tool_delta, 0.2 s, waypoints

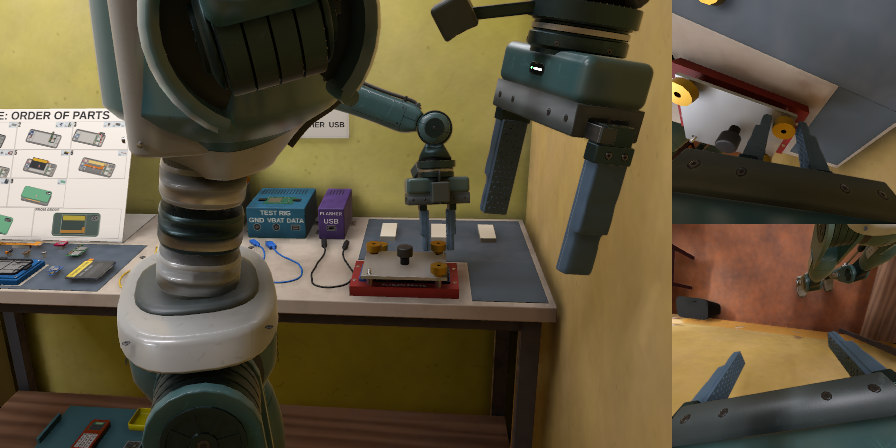R 136 162 456, -17 98 -2, -21 -2 98, 110. L 174 443 1149, 1 97 -25, 100 0 3, 33. Base. Camera 500, -1 33 94, 100 3 0

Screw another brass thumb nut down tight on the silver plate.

R500500500 L499500500487503445500 B500500500
